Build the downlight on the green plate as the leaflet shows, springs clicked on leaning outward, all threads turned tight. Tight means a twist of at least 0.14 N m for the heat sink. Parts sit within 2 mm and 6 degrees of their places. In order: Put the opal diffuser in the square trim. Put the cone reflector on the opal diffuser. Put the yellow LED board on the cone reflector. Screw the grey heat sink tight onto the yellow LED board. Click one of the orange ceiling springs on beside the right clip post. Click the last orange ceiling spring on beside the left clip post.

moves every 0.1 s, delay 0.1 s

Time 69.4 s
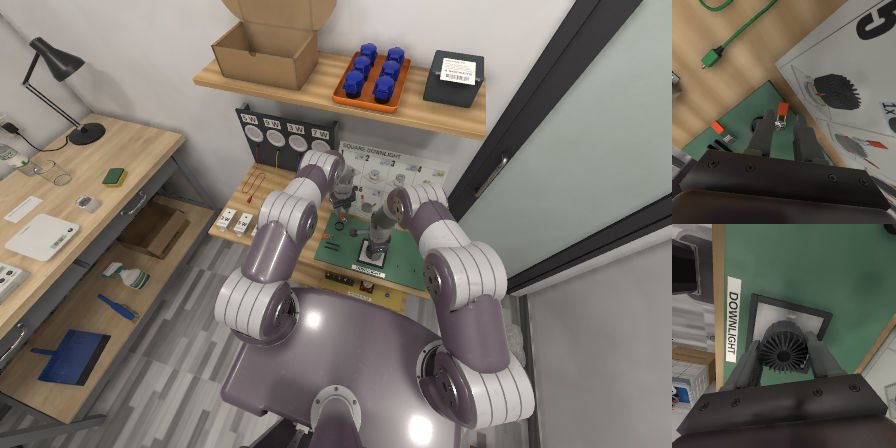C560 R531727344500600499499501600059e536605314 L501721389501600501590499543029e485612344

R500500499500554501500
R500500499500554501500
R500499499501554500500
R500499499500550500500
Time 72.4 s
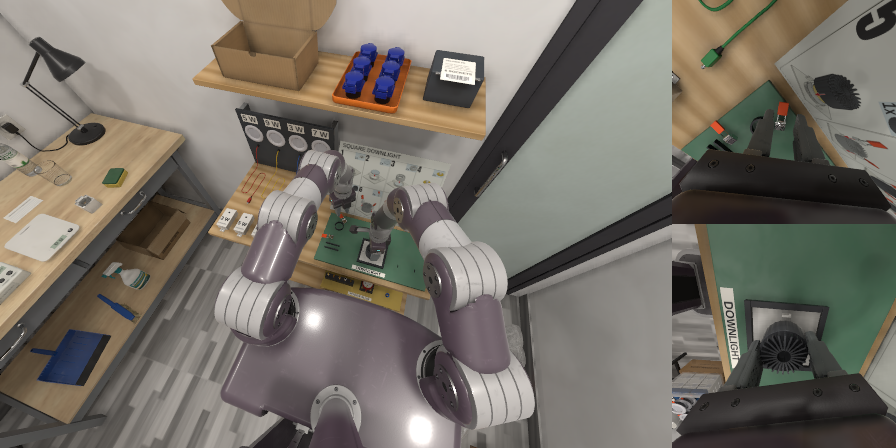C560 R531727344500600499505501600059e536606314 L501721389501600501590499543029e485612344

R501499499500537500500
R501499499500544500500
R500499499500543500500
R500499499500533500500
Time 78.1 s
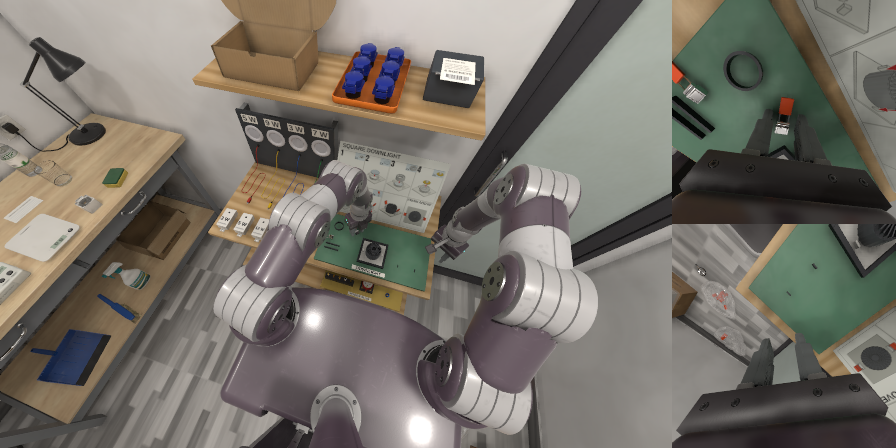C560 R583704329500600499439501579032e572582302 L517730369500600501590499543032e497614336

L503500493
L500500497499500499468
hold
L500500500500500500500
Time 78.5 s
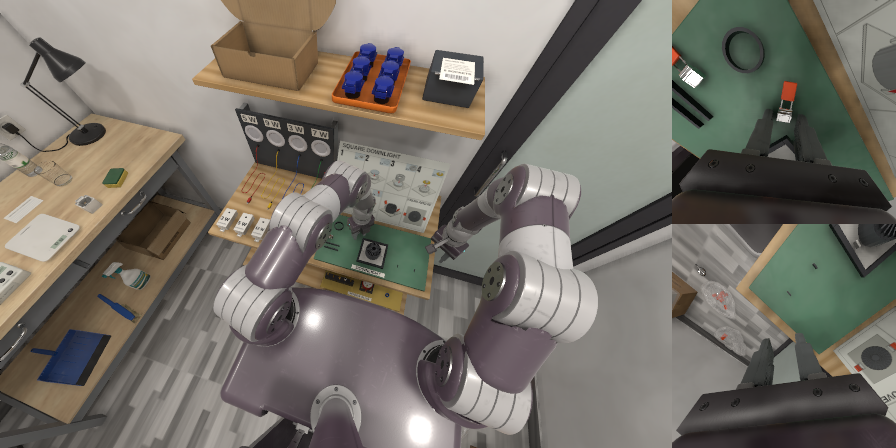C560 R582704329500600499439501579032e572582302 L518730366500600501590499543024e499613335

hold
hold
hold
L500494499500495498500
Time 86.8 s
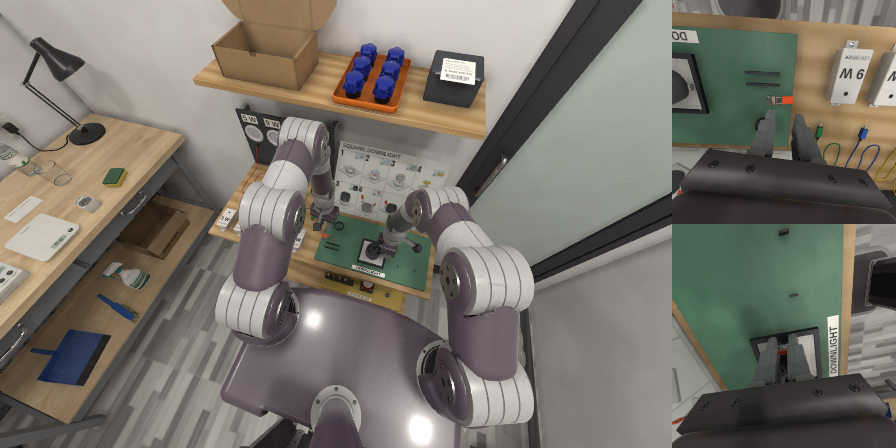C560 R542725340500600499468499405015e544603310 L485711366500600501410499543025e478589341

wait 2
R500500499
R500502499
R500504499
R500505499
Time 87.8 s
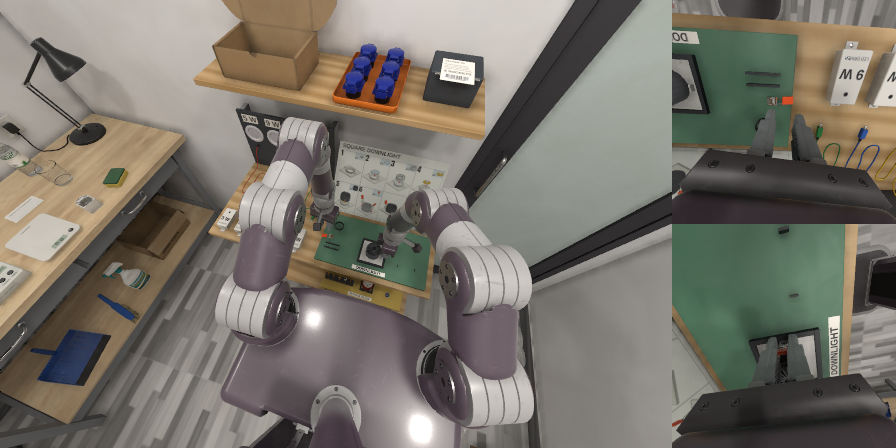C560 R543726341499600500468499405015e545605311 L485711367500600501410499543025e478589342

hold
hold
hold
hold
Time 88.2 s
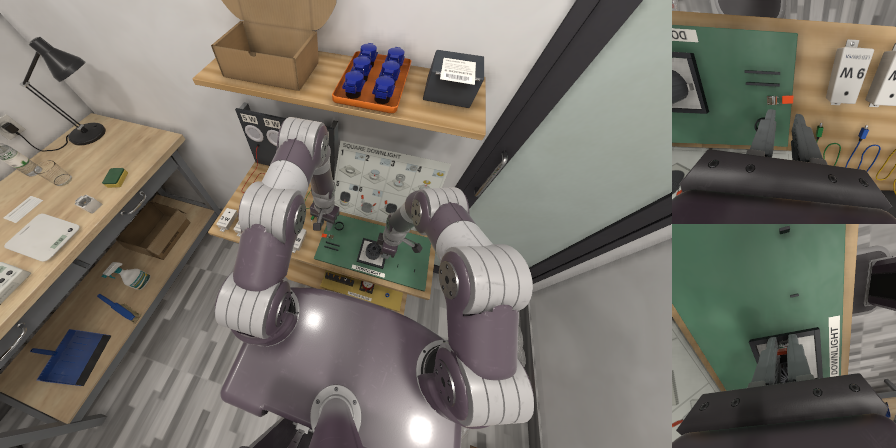C560 R542725340500600499469499405015e544604310 L485711366500600501410499543025e478589341

hold
R500500499500500500513
hold
hold
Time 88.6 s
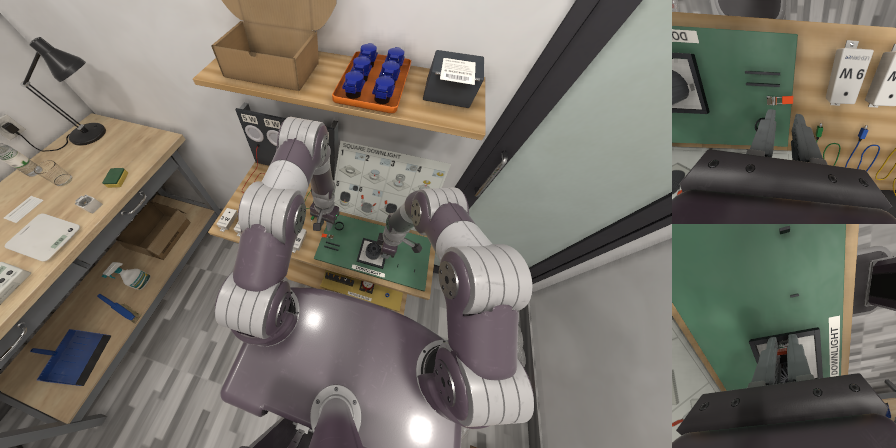C560 R542725340500600499469499405026e544604310 L485711366500600501410499543025e478589341

hold
R500497498 L501499498500502500500
R500490498 L503502498500510500500
R501480499 L505505497500520500500
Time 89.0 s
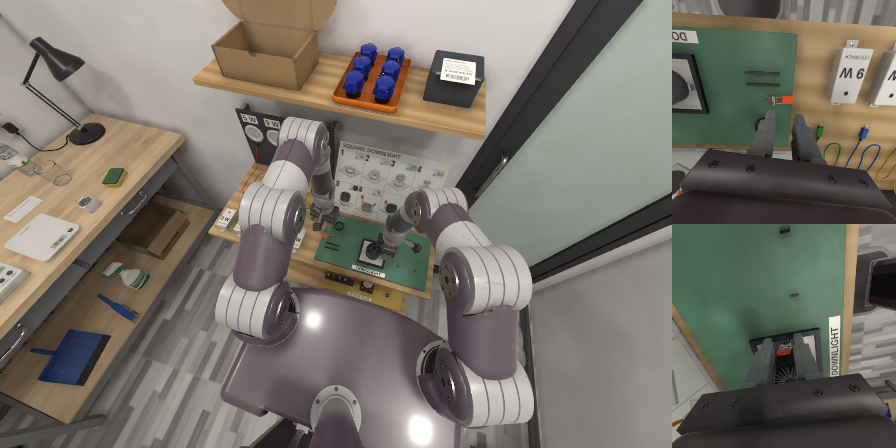C560 R542725340500600499469499405028e544604310 L485711366500600501410499544025e478589341

R503468499 L507507496500532500500
R508461497499500500504 L508508496500542500500
R522467493 L508508496500547500500
R536478489 L508508496500547500500
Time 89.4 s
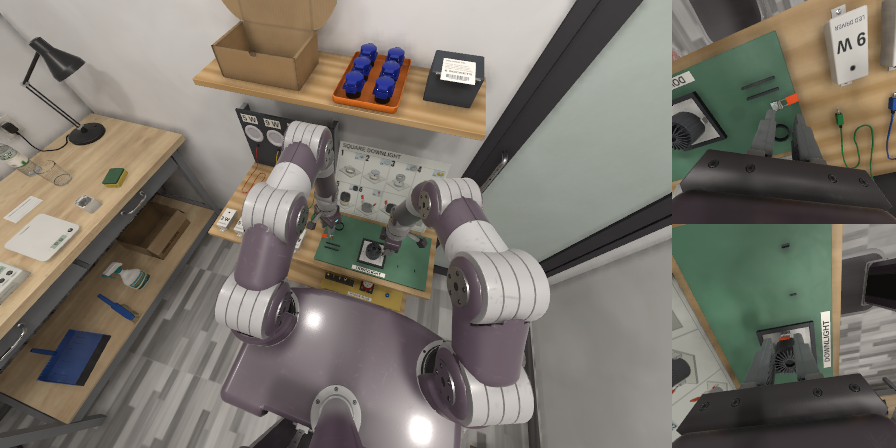C560 R544713340500600499469499405032e545593307 L488715365500600501440499580025e480592341

R544487487 L509509496500547500500
R547493486 L509508497500545500500
R546495487 L507507497500535500500
R543495487 L506506497501524500500
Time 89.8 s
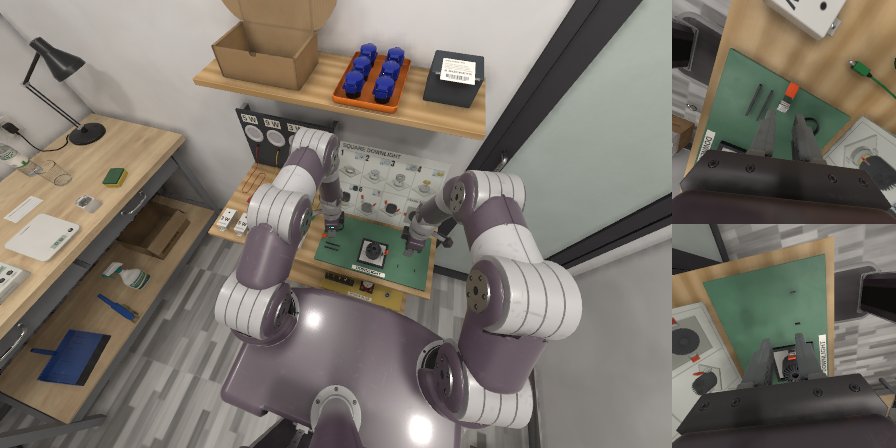C560 R561706335499600499469499405032e557586304 L491719364500600500507500600025e483596342

R534496489 L503503498501512500500
R523498492 L500500499500503500500
R512499496 L499499499
hold
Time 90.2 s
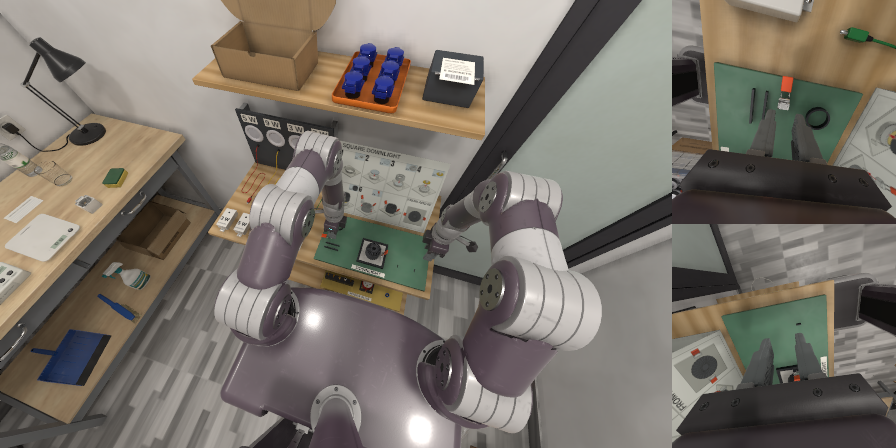C560 R576704331499600499469499405032e566584301 L492721363500600501529499596025e484597341

hold
hold
L492498500500500500504
L484498502500499500500
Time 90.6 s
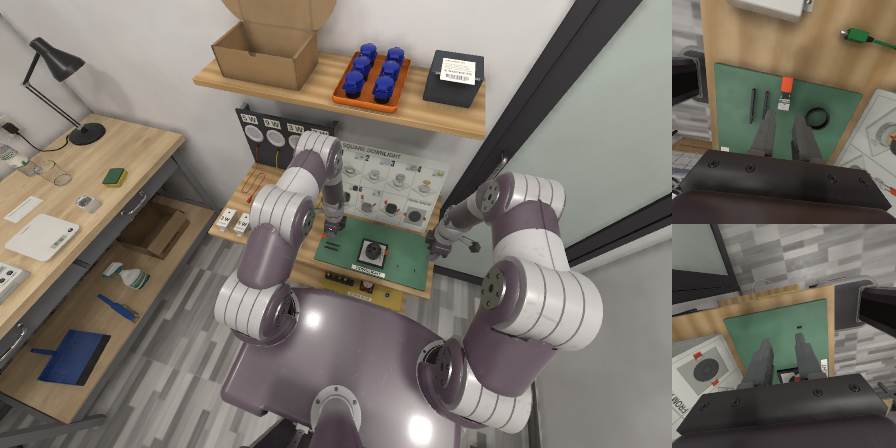C560 R577705331499600499469499405032e567584301 L493721363500600501529499596025e485597341

L475502505500498500500
L470508506500498499500
L479516504500498499500
L492521501
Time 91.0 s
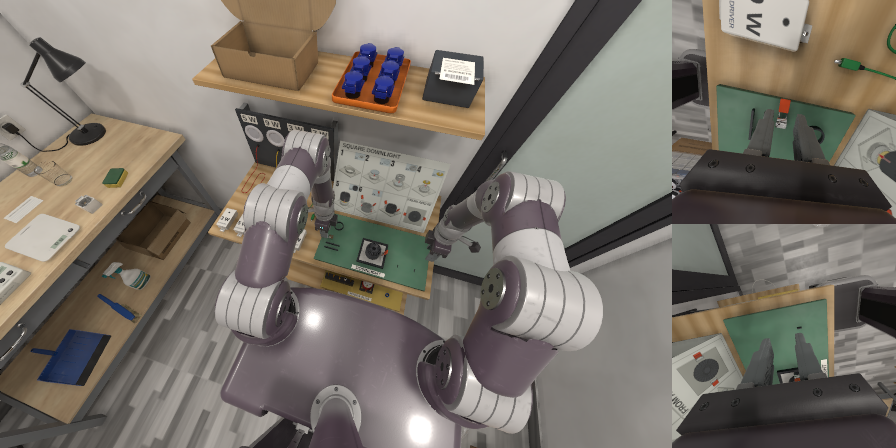C560 R577705331499600499469499405032e567584301 L483722365500600500527500596029e477599344

L499518500501499501500
L501511499
hold
L500500499
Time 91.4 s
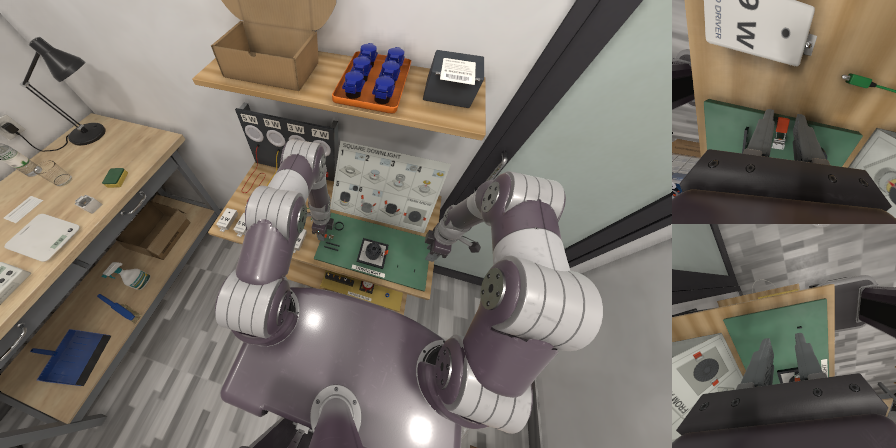C560 R577705331499600499469499405032e567584300 L481730366500600501525499597029e476606345

L500500499500500500471
hold
hold
hold
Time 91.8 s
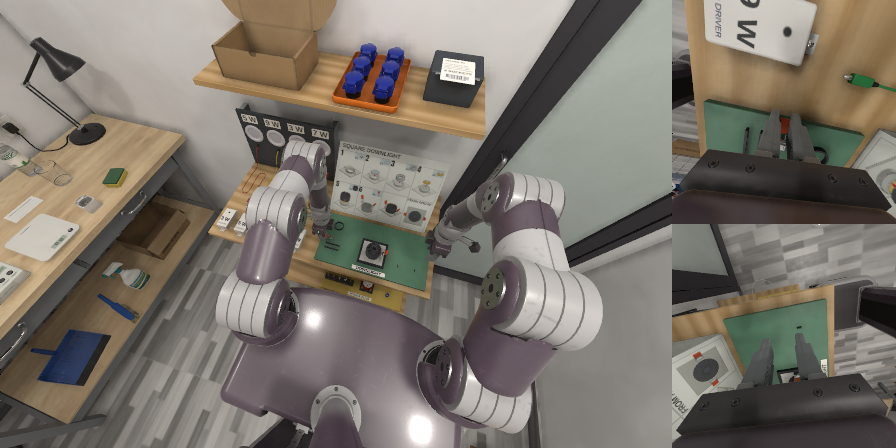C560 R577705331499600499469499405032e567585301 L481730366500600501525499597015e476606346

hold
hold
L500494500
L500489498
L502489488
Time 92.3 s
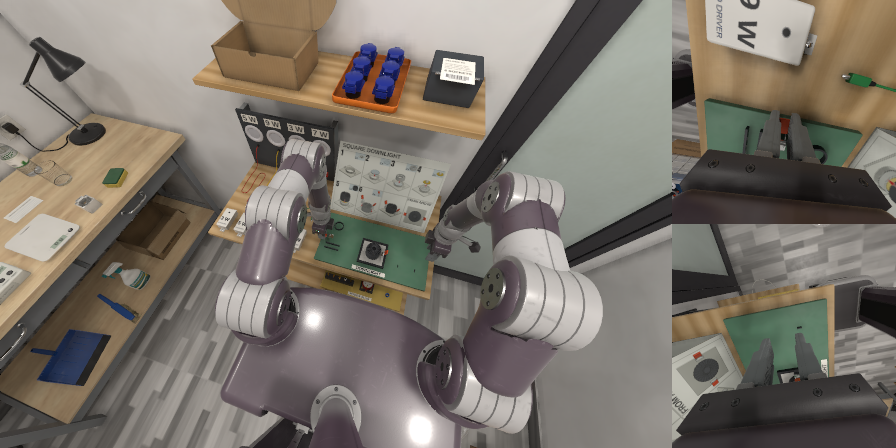C560 R577705331499600499469499405032e567585301 L481729366500600501525499597015e476605345

L504493478
L506496470
L507498466
R500499499 L507499465
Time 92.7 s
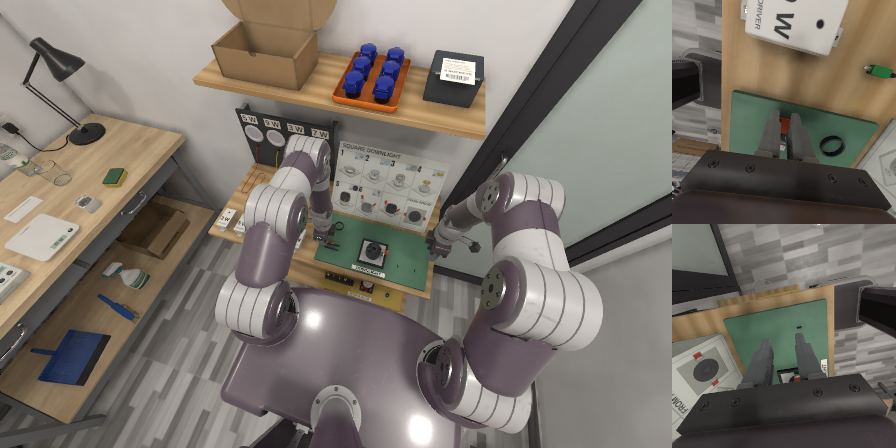C560 R577705331499600499469499405032e567584301 L483726356500600501525499597015e479601343

Re500501500 L507500467e514499496
L505503472
L504506480
L502508489
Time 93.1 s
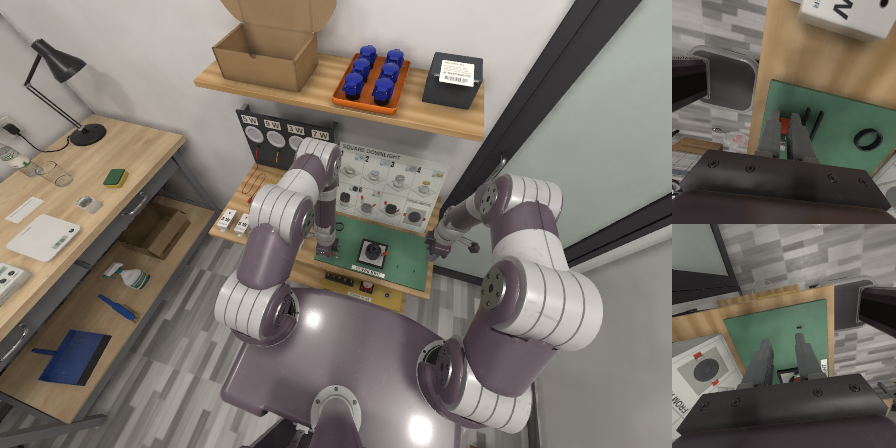C560 R577706331499600499469499405032e567586301 L485729343500600501525499597015e484601341

L500508497
L499506499
L499502499500500500517
L500500500
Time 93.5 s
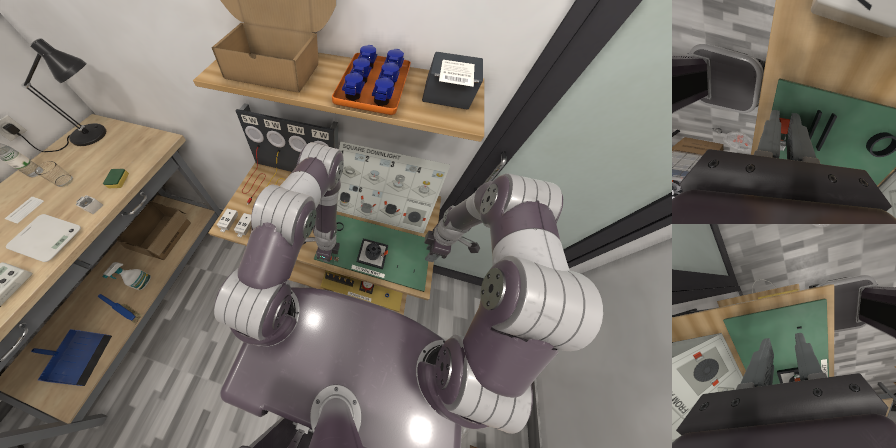C560 R577706331499600499469499405032e567586301 L486731341500600501525499597015e486604341

hold
hold
hold
hold
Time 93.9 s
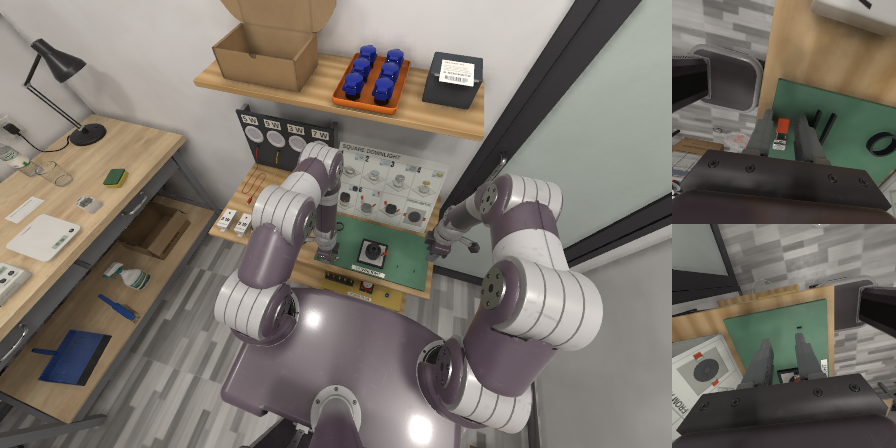C560 R577706331499600499469499405032e567586301 L486731341500600500525500597031e486604341

L507500498
L515500496
L520500494
L522500493
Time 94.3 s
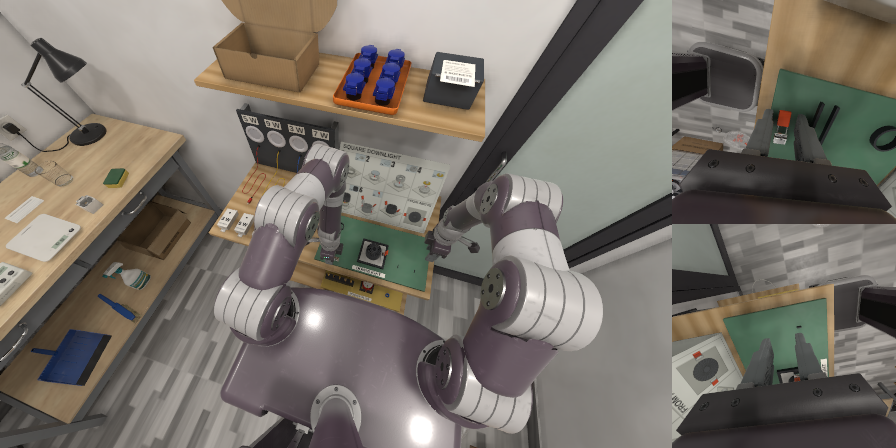C560 R577705331500600499469499405032e568586301 L491731340500600501525499597032e489604339

L519500494
L515500495
L500499500
hold
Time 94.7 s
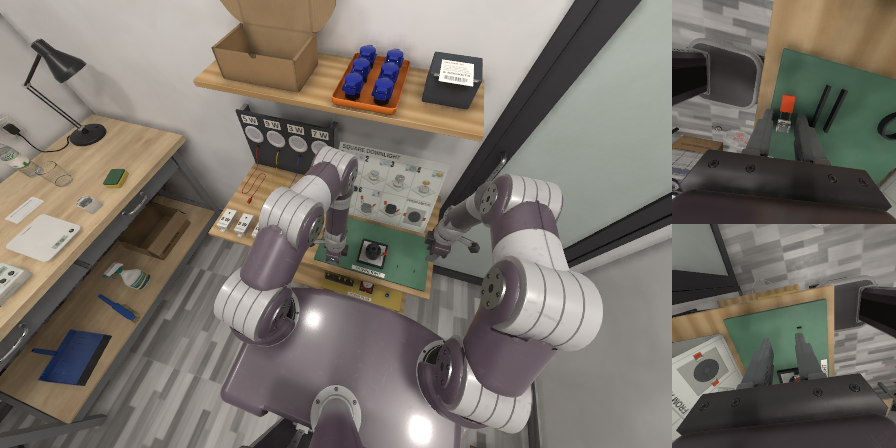C560 R577706331499600499469499405032e567586301 L494731339500600501525499597032e493604337

hold
hold
hold
L501497498
L504496498
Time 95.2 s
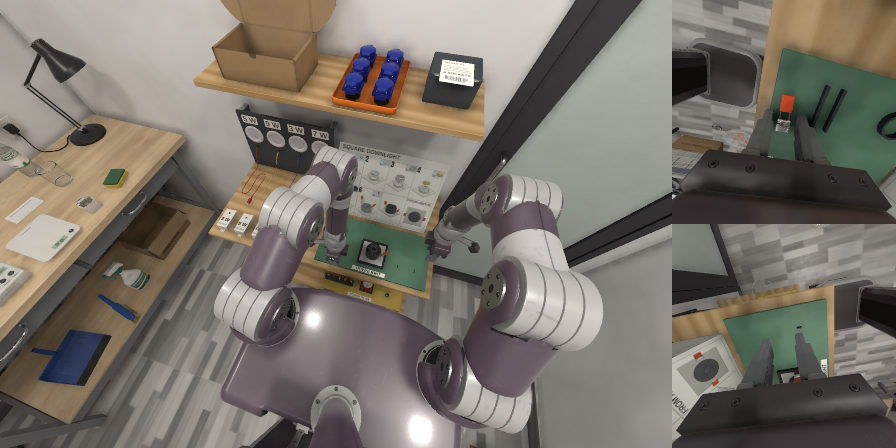C560 R577705331499600499469499405032e567585301 L494731339500600501525500597032e493604337

L507497497500499500500
L509499496
L506501497
L502503499
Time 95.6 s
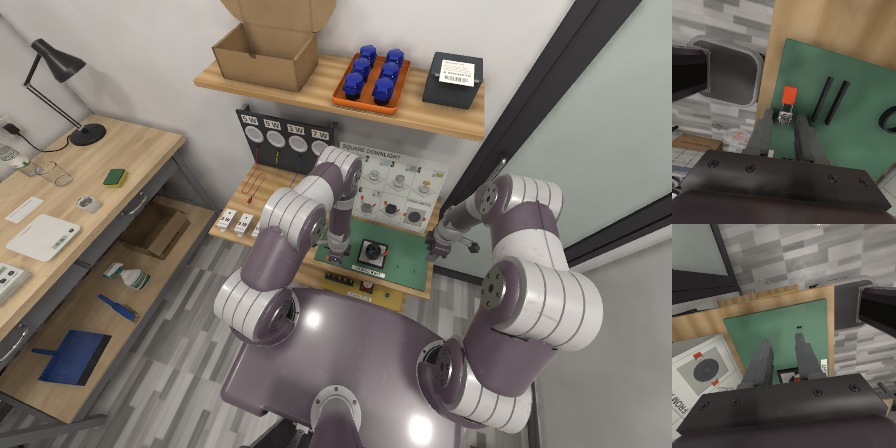C560 R577705331499600499469499405032e567586301 L497730338500600501524499597032e496603336

hold
hold
L499499499
L499499499500500500468
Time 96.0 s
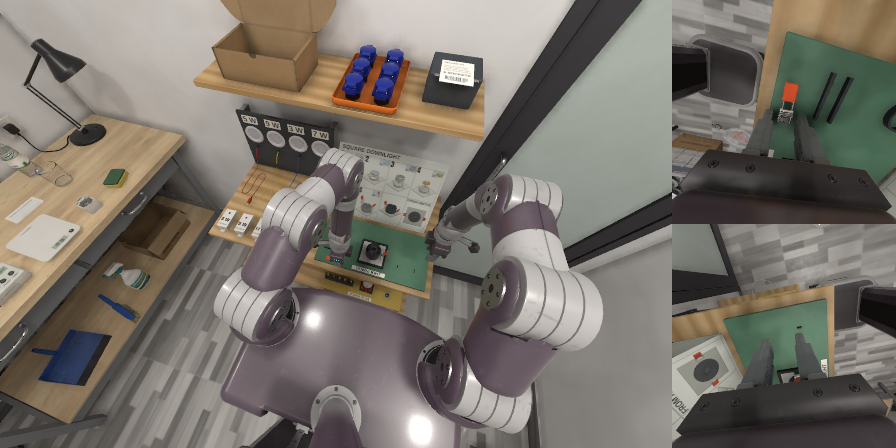C560 R577706331499600499469499405032e567586301 L498731338500600500524500597032e496604336

hold
hold
hold
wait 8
L500491499500494500500
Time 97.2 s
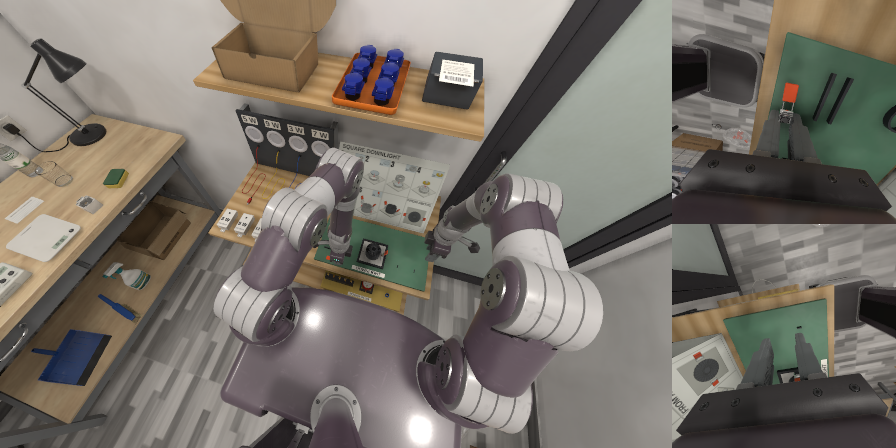C560 R577706331499600499469499405032e567586301 L497731338500600500524500597017e496604336

L500484499499488500500
L500485498498487501500
L501491499498487502500
L501493500497486503500
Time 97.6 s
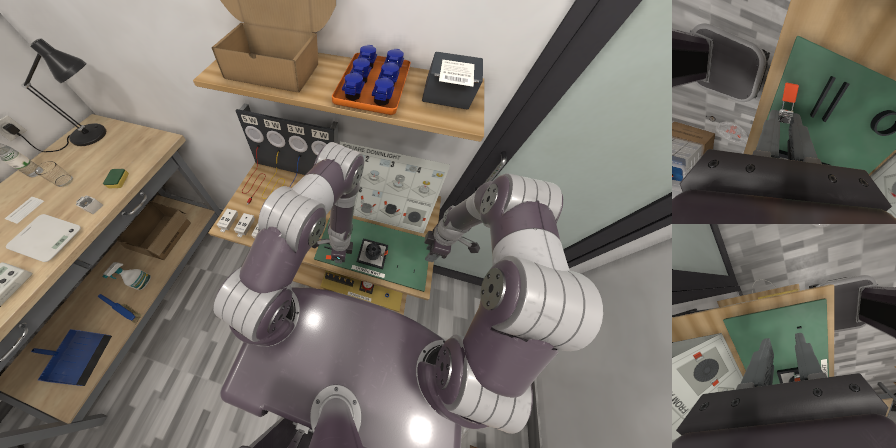C560 R577706331499600499469499405032e567586301 L498726338499600499510501599017e496599335

L501493500497486503500
L501493499497486503500
L501494499498486503500
L503493500498482502500
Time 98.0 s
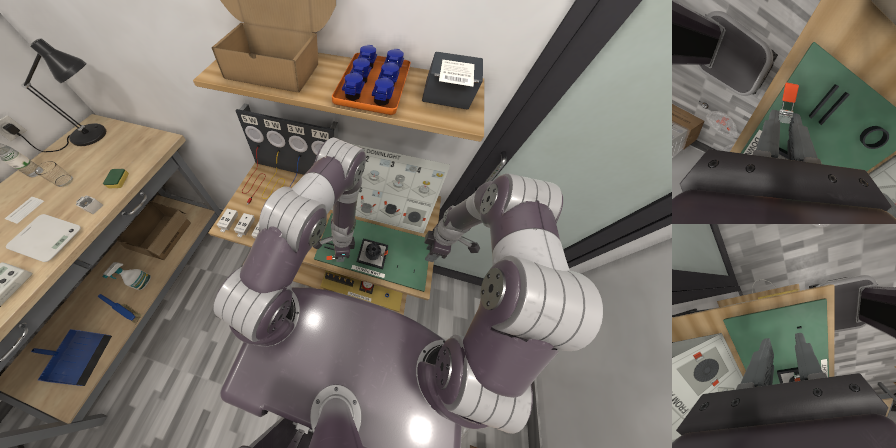C560 R577706331499600499469499405032e567586300 L498724338496600494489506599017e496597335

L506492501497474500500
L508492502497469499500
L511493503496465497500
L514493504494459494500
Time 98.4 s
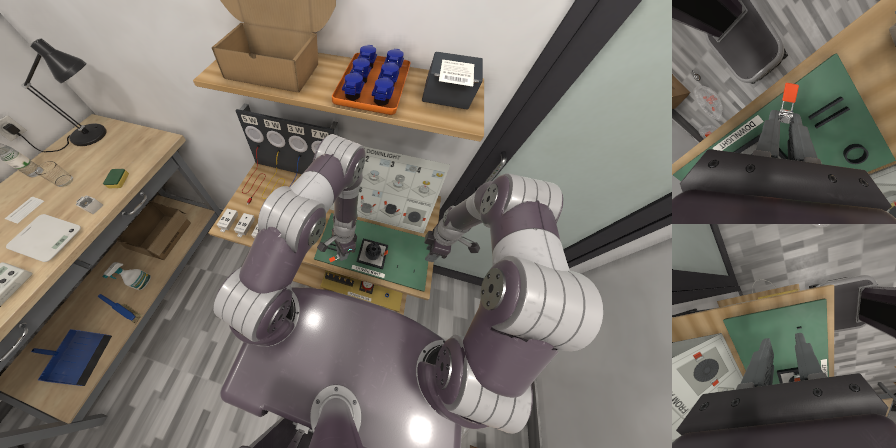C560 R577706331499600499469499405032e567586301 L501721339498599489453509588017e496595335

L515494504492456493500
L516495504489455493500
R493499501501500501500 L516495505487455493500
R484498504501500504500 L515495505485456494500
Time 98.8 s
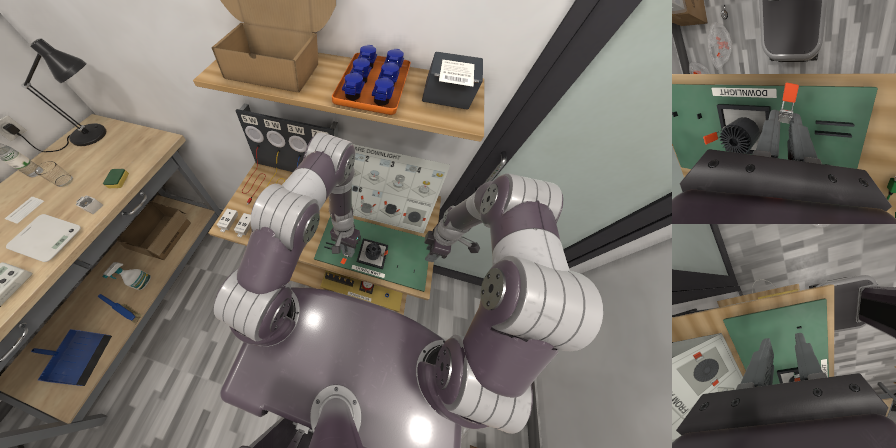C560 R577705331499600499469499405032e567586301 L508718341517597481411523539017e490595337

R471497508503500509500 L515495504482457495500
R458496512505500515500 L515495504480458496500
R452495514506500519500 L516495505479459496500
R448493516507500522500 L517494506478458495500
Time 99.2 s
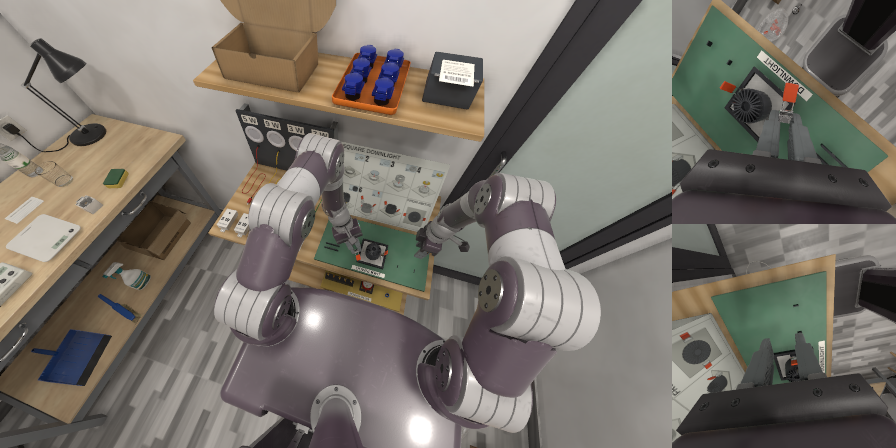C560 R565705334487599503469499405032e564586301 L515716343538589475410530469017e485598340

R449493516508500523500 L518493507477459495500
R452493515508500521500 L520493508477460494500
R461494512506499515500 L518494507480468495500
R472495508503500510500 L514495505483478497500
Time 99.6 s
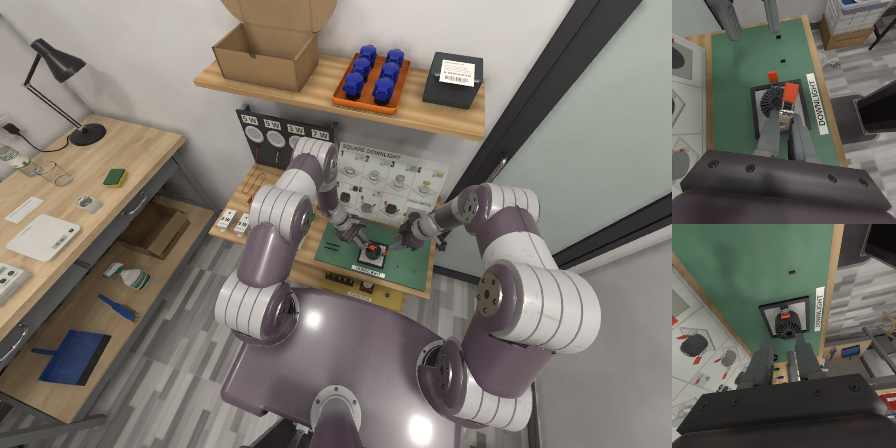C560 R543702342458590513469499405032e561590300 L523714347560577477449515415017e482602343

R485497503502500505500 L508496503489488498500
R495498501501500502500
hold
L500500498
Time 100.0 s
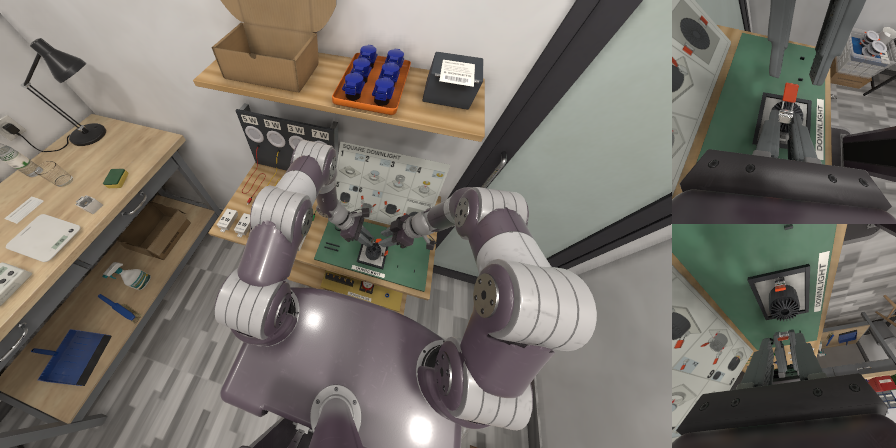C560 R536701344450585515469499405032e559592300 L527712349567571478469500405017e482605343

hold
hold
R497505500
R493510501
R491514501
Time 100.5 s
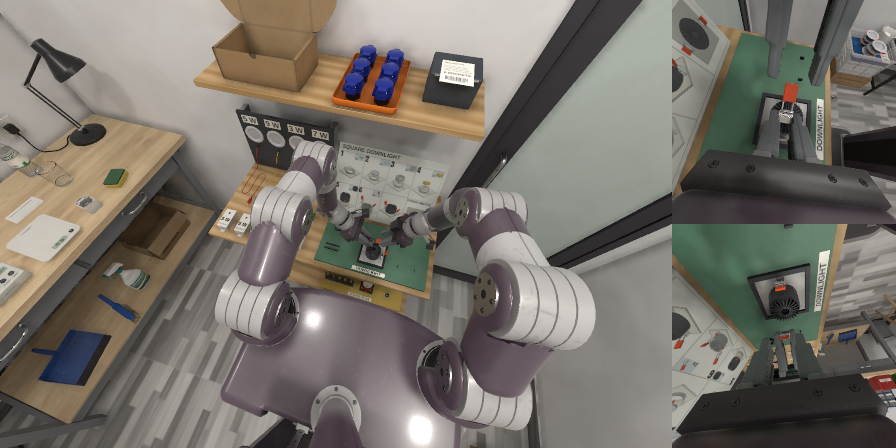C560 R535702345450585515469499405032e558593300 L527712349567571478469501405017e482605343

R491514502501501499500
R492512501
R495508500
R497503500
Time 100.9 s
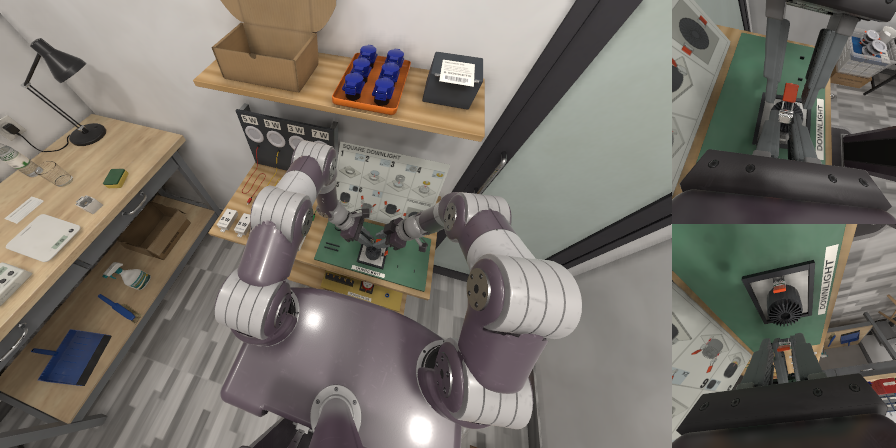C560 R532709345450585516469499405032e556598302 L527712348567571478469501405017e482605343

hold
R500499499
R500499499500500500468
R500499499
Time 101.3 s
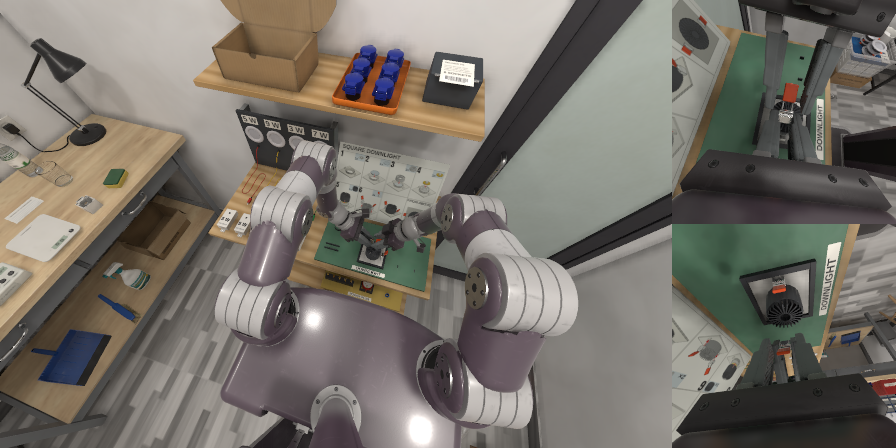C560 R531710346451585516468500405032e556599302 L527712348567571478469501405017e482605343

hold
hold
hold
hold
L500499499500500500514
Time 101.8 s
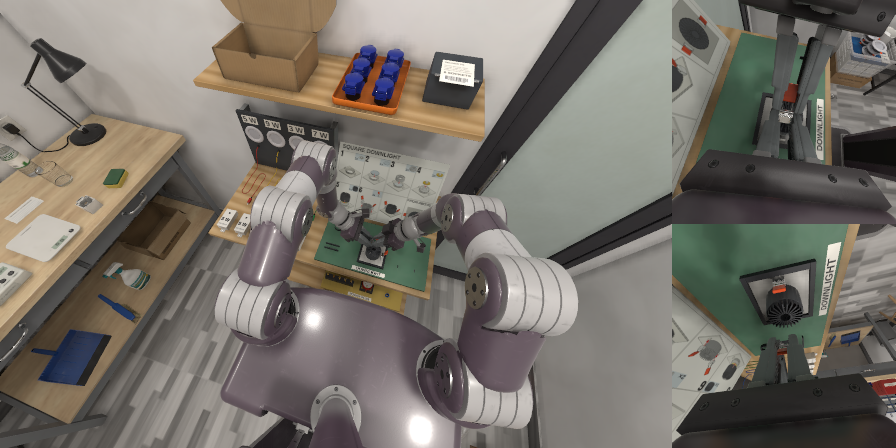C560 R531710346451585516469500405015e556599302 L528712348567571478469501405017e482605343

hold
hold
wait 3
R497499499495509500500 L491490501
R494500500488519500500 L481482505
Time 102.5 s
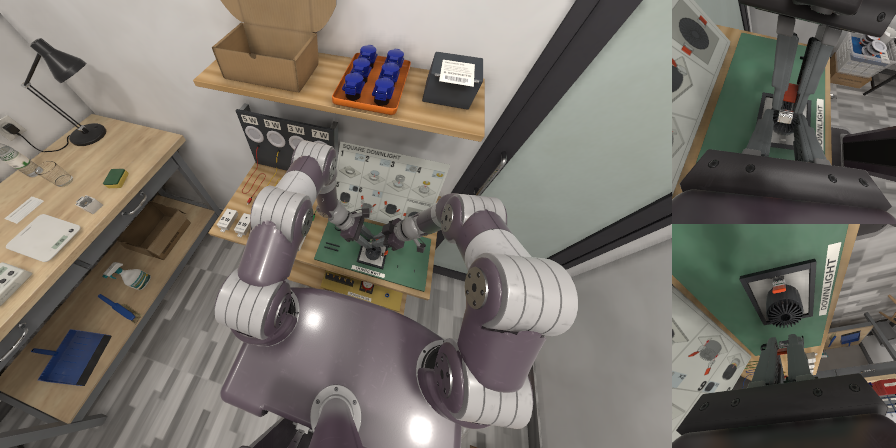C560 R531710346451585516468500405015e556599302 L528712349567571478469500405031e482605343

R492500500483527500500 L469480509501500502500
R491500500480533499500 L460482512502500504540
R492499500479535498500 L454487513502500508540
R493499500480537498500 L451491514503500512540
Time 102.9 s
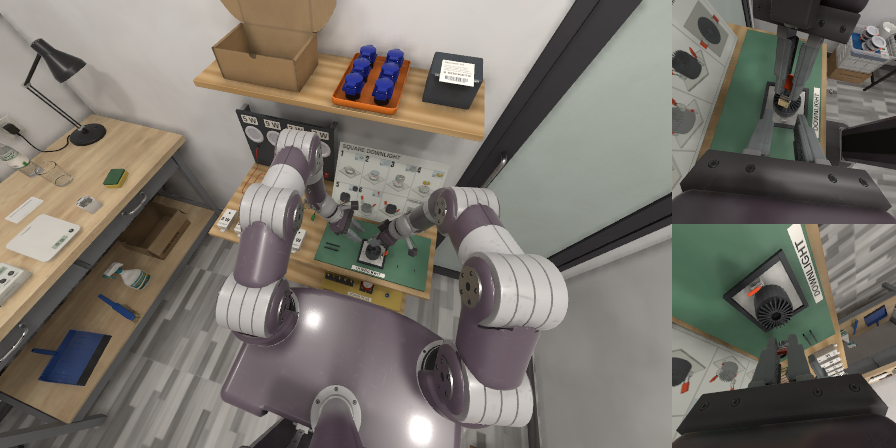C560 R528710346457589513435479427015e551596305 L515705353565573480469501405039e473596344

R494500499481538498500 L451494514504500514511
R494500499483538498500 L451494514504500514500
R495500500484539497500 L452493514504500512500
R495499500485539496500 L455493513503500510500
